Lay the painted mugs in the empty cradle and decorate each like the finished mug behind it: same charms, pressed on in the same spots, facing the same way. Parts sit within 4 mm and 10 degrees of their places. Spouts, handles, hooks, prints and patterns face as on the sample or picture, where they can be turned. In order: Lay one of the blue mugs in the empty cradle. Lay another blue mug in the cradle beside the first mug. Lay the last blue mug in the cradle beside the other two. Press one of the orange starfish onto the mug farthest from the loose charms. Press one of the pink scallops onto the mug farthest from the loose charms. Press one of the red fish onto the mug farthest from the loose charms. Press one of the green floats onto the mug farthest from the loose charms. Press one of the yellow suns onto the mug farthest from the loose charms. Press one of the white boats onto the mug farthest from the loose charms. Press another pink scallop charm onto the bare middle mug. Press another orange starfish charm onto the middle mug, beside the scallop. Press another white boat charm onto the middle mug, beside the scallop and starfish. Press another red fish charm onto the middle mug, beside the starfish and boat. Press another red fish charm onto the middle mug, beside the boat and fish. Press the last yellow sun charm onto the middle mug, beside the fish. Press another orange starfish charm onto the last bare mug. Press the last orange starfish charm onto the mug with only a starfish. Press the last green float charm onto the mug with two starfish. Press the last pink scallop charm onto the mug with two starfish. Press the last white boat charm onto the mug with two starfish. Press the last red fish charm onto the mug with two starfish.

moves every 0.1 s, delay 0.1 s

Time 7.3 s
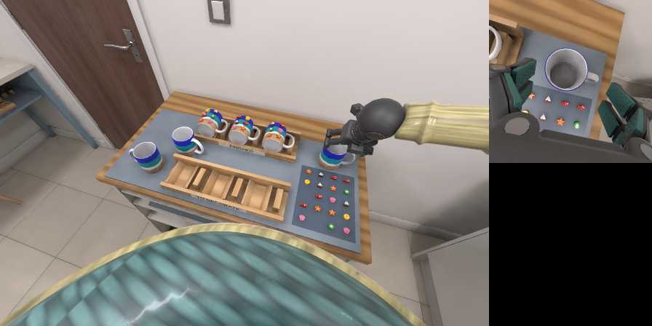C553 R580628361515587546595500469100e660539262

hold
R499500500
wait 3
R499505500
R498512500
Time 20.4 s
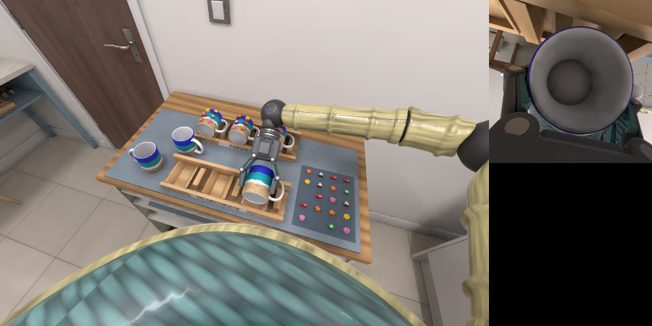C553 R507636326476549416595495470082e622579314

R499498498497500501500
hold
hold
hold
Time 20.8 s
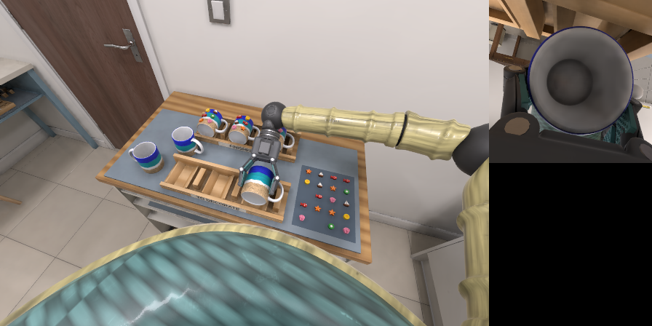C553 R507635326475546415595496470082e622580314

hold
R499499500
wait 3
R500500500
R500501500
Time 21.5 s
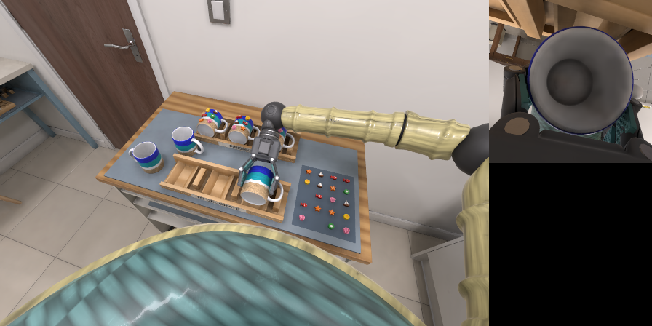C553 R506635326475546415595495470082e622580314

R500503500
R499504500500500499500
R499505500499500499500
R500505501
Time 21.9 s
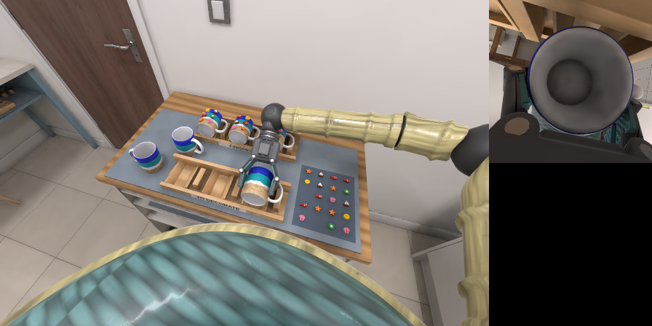C553 R506637326476546415595495470082e621581315

R501505501
R501504501500500499500
R500504502
R500504503
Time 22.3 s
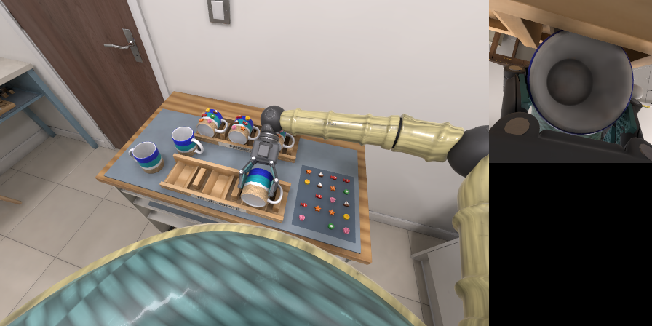C553 R507639326476546414595494470082e621582315

R501504504
R502503504
R502502504
R500499500
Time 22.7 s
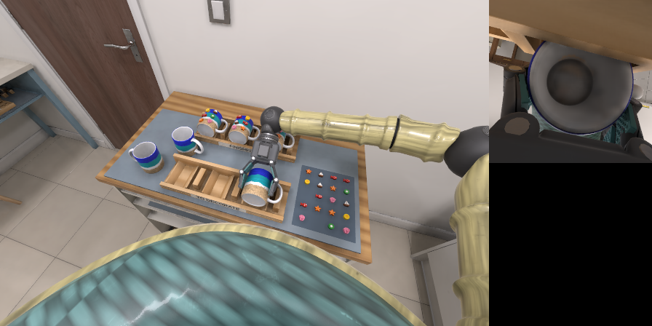C553 R507641328476546414595494470082e620583315

hold
hold
hold
hold
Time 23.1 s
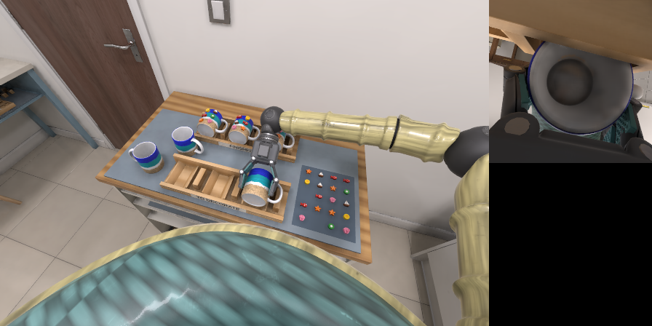C553 R507641327476546414595494470082e621583315

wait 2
R500501499
R500503499
R500504499
R499504499499500500500
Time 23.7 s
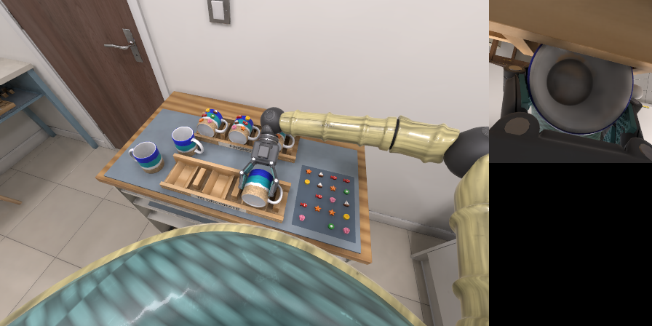C553 R507642327476546414595494470082e621584315

R499504500
R500504500
R500504500
R500504500
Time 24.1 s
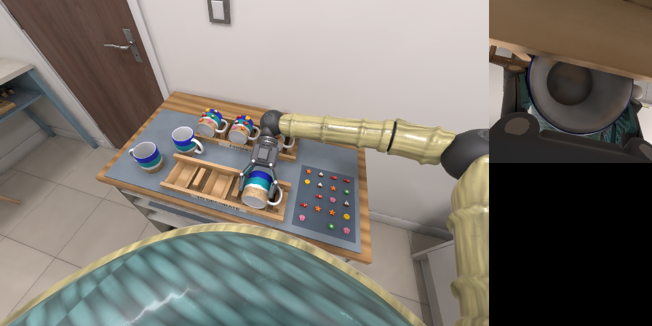C553 R507644327476545414595493470082e620585315

R500504500
R500505500
R500505500
R500504500
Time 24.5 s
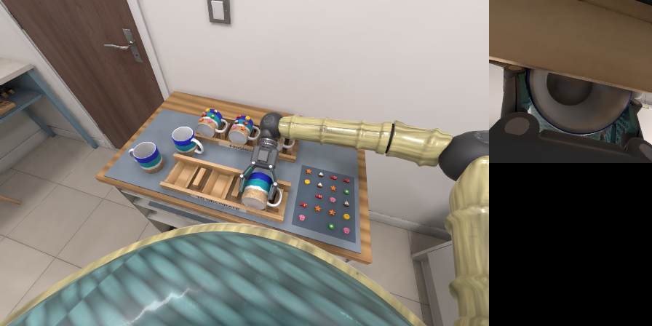C553 R507646327476545414595493470082e620587315

R500499500
hold
hold
hold
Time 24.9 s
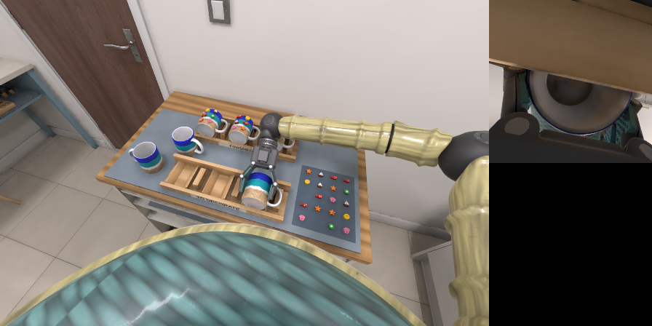C553 R507646327476545414595493470082e620587315

hold
hold
R499500500500500500510
R499500500500500500509
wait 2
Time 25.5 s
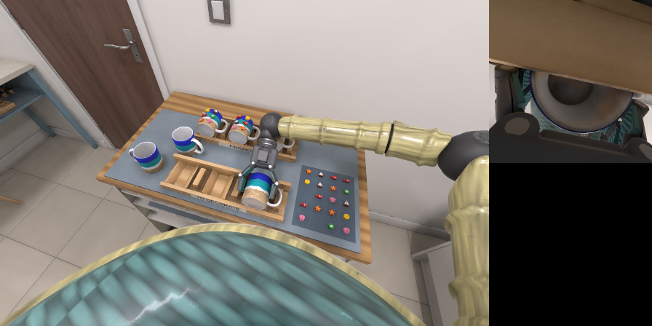C553 R507646327476545414595493470091e620587315

R501498500
R501494501
R500488502
R500478503
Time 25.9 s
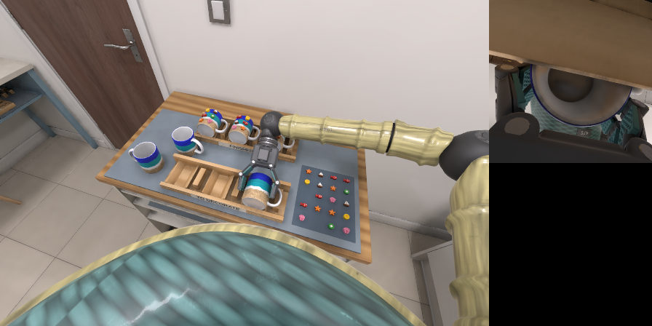C553 R507644328476545414595493470091e620586315

R501468504
R502459505
R502455506
R501459505e501475499
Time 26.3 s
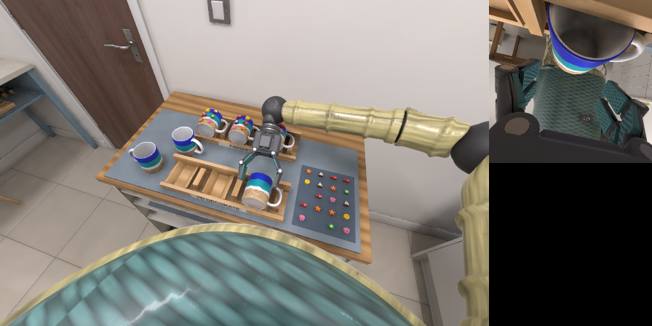C553 R508627330476545414595493470091e622577315

R500467504
R500478503
R501488502
R501495501
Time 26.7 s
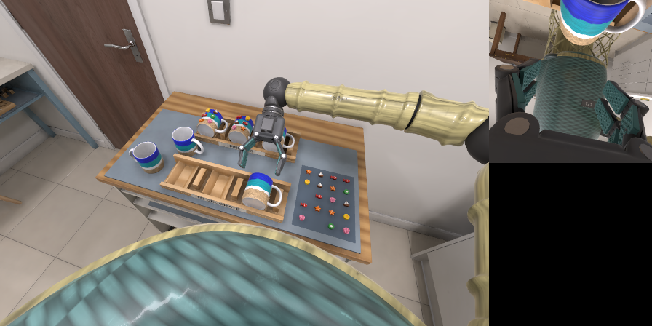C553 R508617331476545414595493470091e622571314

hold
hold
R499500499
B497500505
B491500517
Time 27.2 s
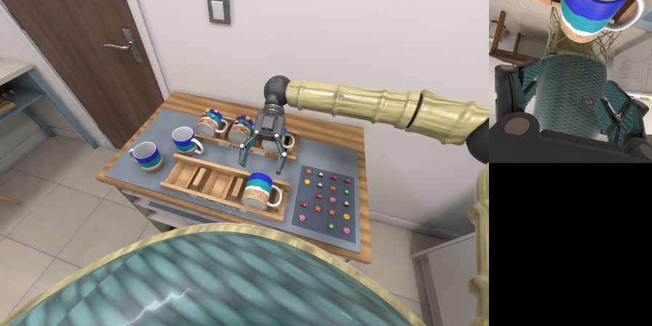C553 R508617331476545414595493470091e621571314

B484500533
R497500499 B477499547
B471498559
R498500500 B467498567
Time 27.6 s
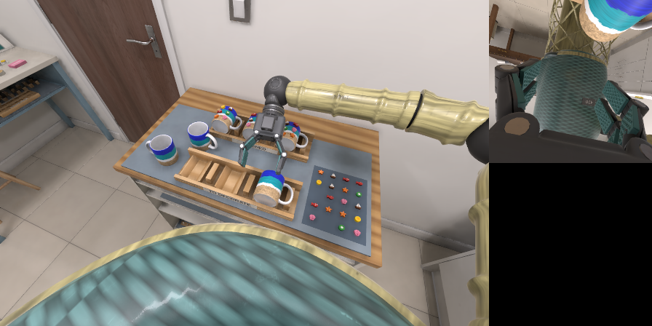C553 R508617331476545414595493470091e618571316

B465498570
B465498570
B466498568
B469498561
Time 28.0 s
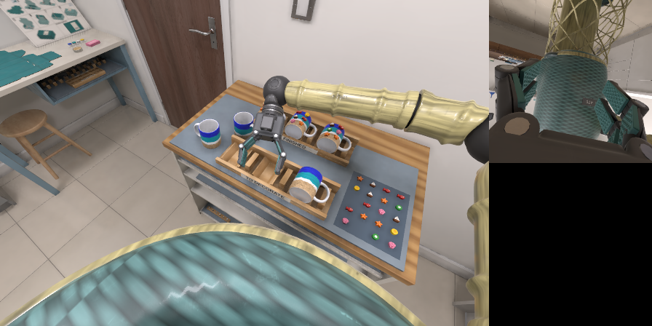C553 R508617331476545414595493470091e618571316

B474498551
B481499537
R502500500 B488499522
hold
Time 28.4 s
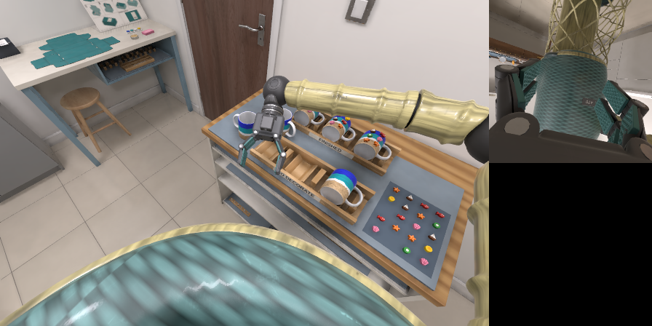C553 R508617331476545414595493470091e621571315

R502500500
hold
hold
hold
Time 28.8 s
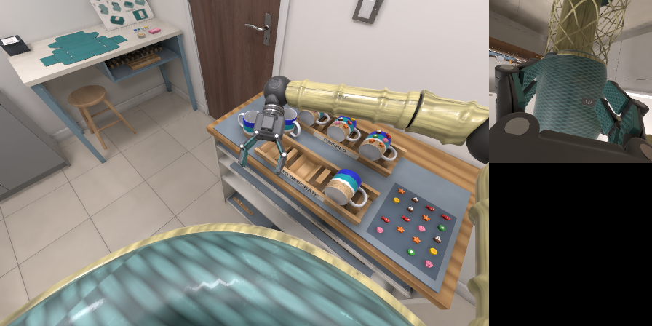C553 R508617331476545414595493470091e621571314

R500500503500502497509
R501500507500504493500
R501500512500507488500
R500500517500510483500
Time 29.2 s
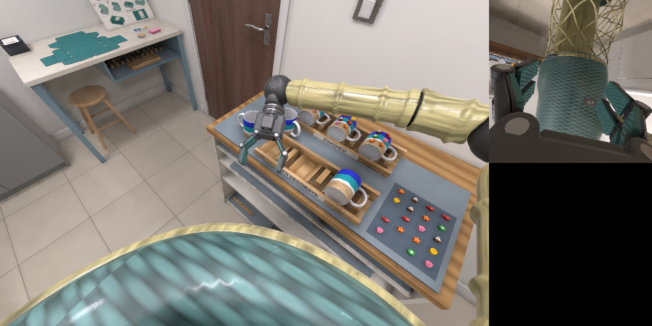C553 R508617333476547415593486466100e620567315

R501501523499514478500
R501501526499517474500
R501501527500519473500
R502500528500519473500e484471503
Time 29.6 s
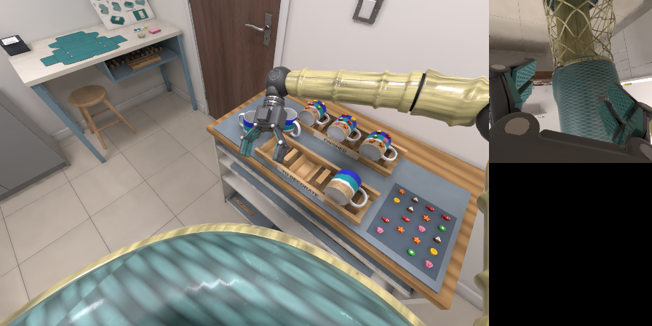C553 R509618343475554420574456448100e614553317

R502500528500520474500e487482503
R502501528500521475500e491492503
R502501527500522476500e491494504
R502501527499522476500e490494504
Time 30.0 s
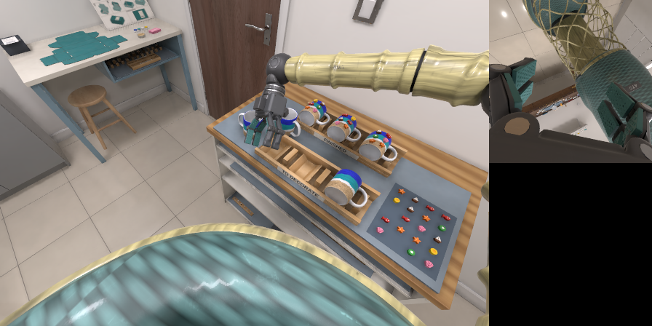C553 R510618356475563427533435432100e609548318

R501501527499523477500e490494504
R501501528499523477500e488490503
R502500528500524478500e490493503
R501500527500525479500e488490503
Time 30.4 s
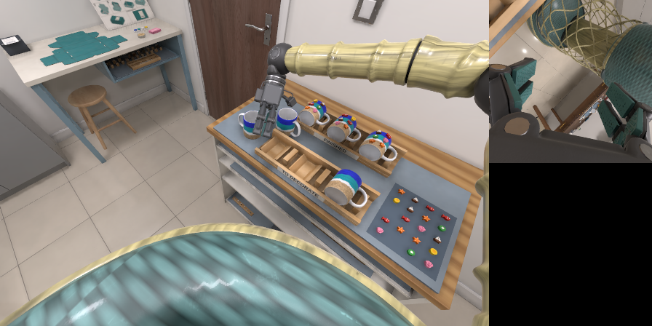C553 R510619368475571434485430430100e604545320

R502501527500525480500e489492503
R502501527499526480500e489495504
R501501528499527481500e488494504
R502500528500527481500e490498504
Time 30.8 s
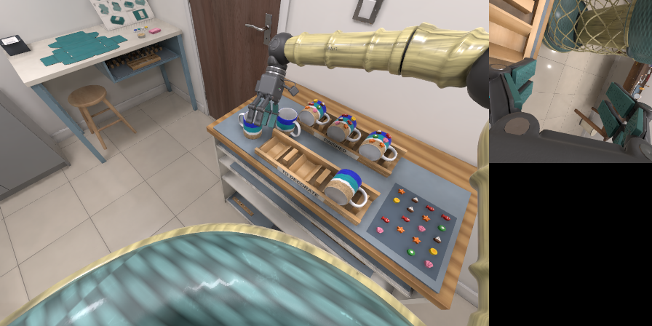C553 R511619380474578443440441446100e599542321

R502500527500527482500e489496504
R501501527500527483500e489498504
R501500528500528484500e489498504
R502502528500529484500e487497504
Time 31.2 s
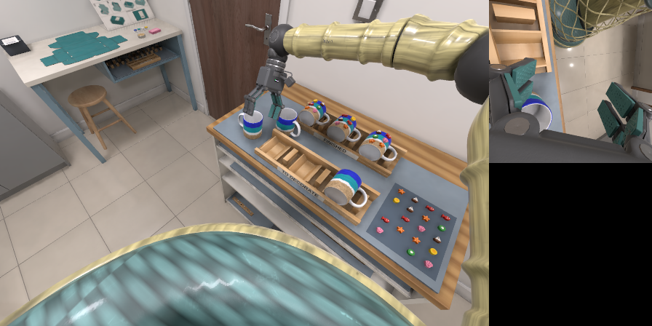C553 R512619392475585453411461477100e594541323

R502501527500530485500e488498504
R501501527500530486500e490501504
R502501528500530488500e489500504
R502502528500530489500e491505505
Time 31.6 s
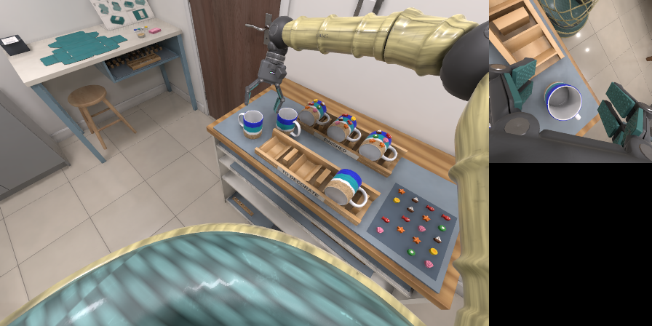C553 R513620404476590463404482520100e589541325

R501505527500531489500e490505505
R502510526500530490500
R501518522500524492500e488508506
R501525516501518494500e496518507
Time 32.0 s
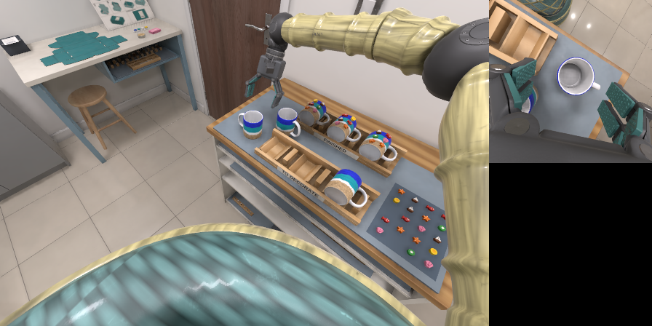C553 R513623415476593473420497560100e584544328

R501524509501510496500e501518504
R501516502
R499507499
hold
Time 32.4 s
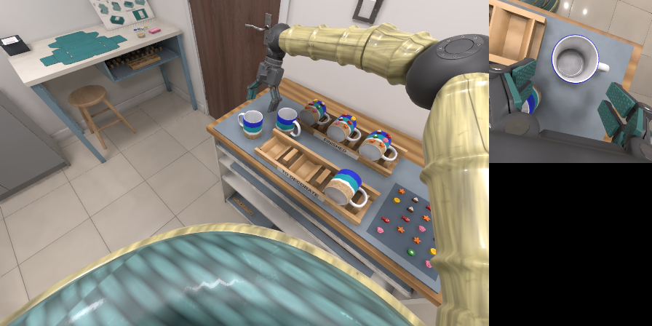C553 R514631419478595476428500569100e584549329

hold
hold
hold
hold
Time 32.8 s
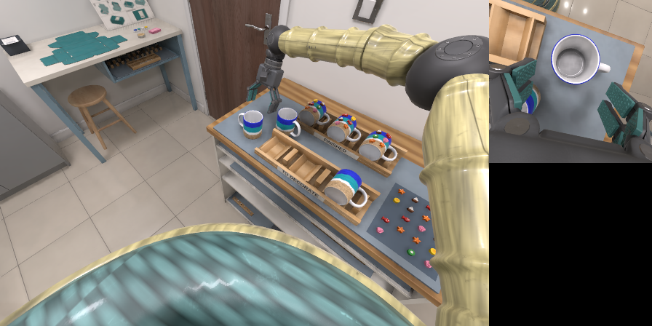C553 R514631419478595477428500569100e584549329

hold
R500504499
R499510498
R497520497
R496528496499500501500
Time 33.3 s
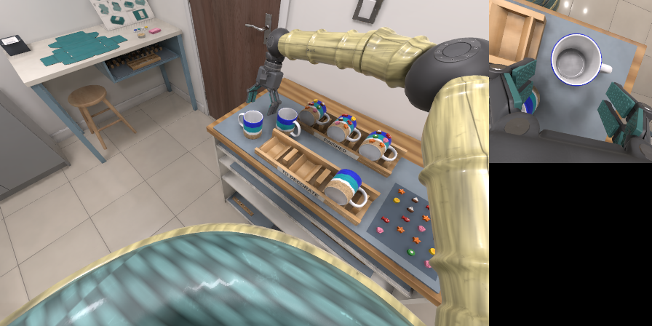C553 R513636418478595477428500569100e584551329

R494532495497500503500
R493531494495500505500
R493529492493500506500
R493525492493500507500
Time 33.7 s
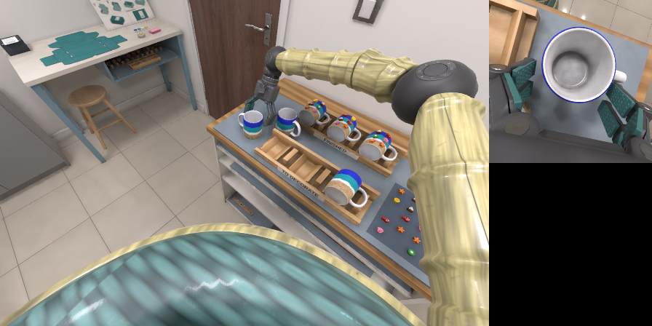C553 R510649415472591470428500569100e584562331

R494518494494500507500
R496511495496500505460
R498505498498500502460
R499502499499500501460
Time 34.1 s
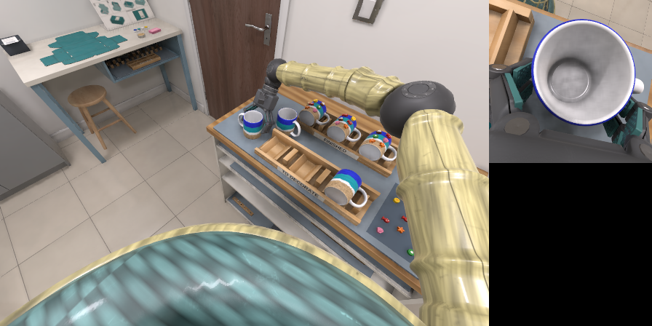C553 R508655413465587464428500569083e584570332

R500500499500500500460
R500499499500500500490
R500495499500500500490
R500487499500500500490
